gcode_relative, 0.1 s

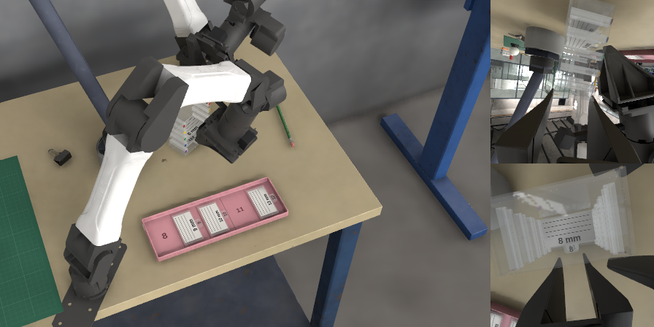R 159 77 46, -34 13 -93, 36 93 0, 30. L 135 129 115, -33 -88 -33, 94 -35 0, 50. Camera 480 -834 1127, -15 62 -77, 96 27 2

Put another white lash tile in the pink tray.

T1 G91 G1 X-0.5 Y-0.9 Z-0.2 A-0.1 B0.0 C-0.1 S29.9
T2 G91 G1 X0.0 Y0.0 Z0.0 A0.0 B0.0 C0.0 S46.2
